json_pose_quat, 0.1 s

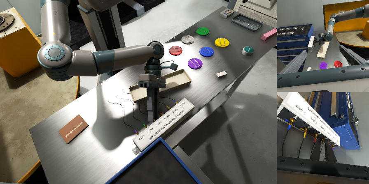R 725 -311 35, 60 -62 -52, -6 -67 74, 15. L 645 164 293, -6 -92 -38, -100 4 5, 128. Camera 901 -471 600, -46 30 -84, 67 74 -10
{"right": {"position": [0.725, -0.311, 0.035], "rotation": [0.392, 0.864, 0.103, 0.298], "gripper": 0.015}, "left": {"position": [0.645, 0.164, 0.293], "rotation": [0.414, 0.585, -0.591, 0.371], "gripper": 0.128}}

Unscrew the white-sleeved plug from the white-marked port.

{"right": {"position": [0.726, -0.313, 0.033], "rotation": [0.224, 0.919, 0.041, 0.320], "gripper": 0.022}, "left": {"position": [0.646, 0.164, 0.292]}}
